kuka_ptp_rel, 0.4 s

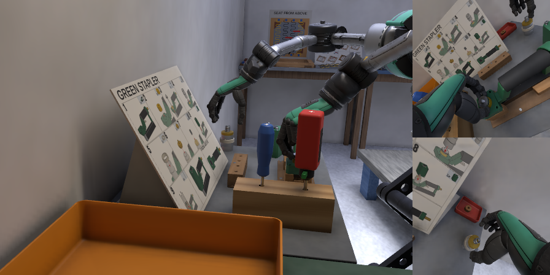R joints 103 60 -100 106 -126 72 -103, 578 -277 899, 0 0 -100, 92 -39 0, 63, tips 15 7 125, 21 86 125, 4 86 125, -13 86 122, -28 89 109. L joints -51 144 53 124 57 -51 85, 473 49 895, 1 0 -100, -96 29 -1, 24, tips 15 -23 124, 24 -60 125, 7 -62 125, -11 -43 56, -22 -42 51. Torso joints 213. Base. Camera 805 917 1186, -13 -95 -27, -99 13 2

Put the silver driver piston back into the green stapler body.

R: GRIP(63.2)
L: GRIP(30.1)
L: SET_thumb({thumb_x -0.2, thumb_y 5.7, thumb_z 0.5})
L: SET_index({index_x 0.3, index_y -5.3, index_z 0.6})
L: SET_middle({middle_x 0.0, middle_y -5.3, middle_z 0.6})
